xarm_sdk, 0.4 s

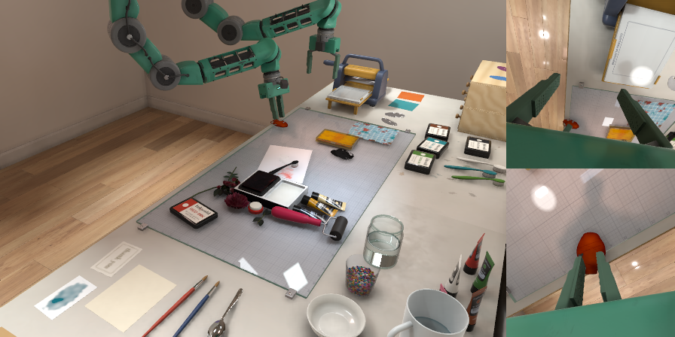R 344 116 17, 30 -10 -95, -28 -96 1, 21. L 386 379 133, 1 -1 -100, 100 -7 1, 104. Base. Camera 1014 -1173 624, -45 74 -49, 85 53 2
right.set_servo_cartesian([343.7, 116.2, 16.5, 179.3, -18.4, -16.2])
right.set_gripper_position(171)
left.set_servo_cartesian([386.1, 379.4, 133.2, 179.4, 0.5, 85.7])
left.set_gripper_position(850)
base.move(0.0, 0.0, 0.0)

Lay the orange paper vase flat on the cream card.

right.set_servo_cartesian([367.8, 111.0, 11.6, 180.0, -28.2, -21.9])
right.set_gripper_position(0)
left.set_servo_cartesian([385.9, 379.3, 133.1, 179.4, 0.5, 85.7])
